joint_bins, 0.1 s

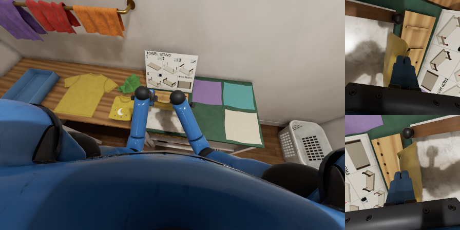R joints -37 12 107 -15 -98 -58, 505 29 162, 44 0 -90, -90 0 -44, 2. L joints -3 1 122 -1 -97 -88, 505 199 160, 43 -1 -90, 90 0 43, 2. Torso joints 719. Base. Head 8 64. Camera 92 9 824, 43 6 -90, 14 -99 0

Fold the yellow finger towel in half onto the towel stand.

128 128 127 128 129 128 11 128 128 127 128 129 128 0 128 128 128 128 128 128
